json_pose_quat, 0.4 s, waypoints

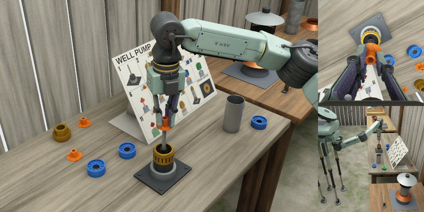R 740 262 201, 0 0 -100, 36 93 0, 16. Base. Camera 184 761 740, 63 -54 -56, -65 -76 2
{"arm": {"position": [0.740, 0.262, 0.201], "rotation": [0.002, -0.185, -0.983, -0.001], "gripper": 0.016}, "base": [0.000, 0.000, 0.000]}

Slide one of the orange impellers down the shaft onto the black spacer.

{"arm": {"position": [0.740, 0.262, 0.164], "gripper": 0.009}}
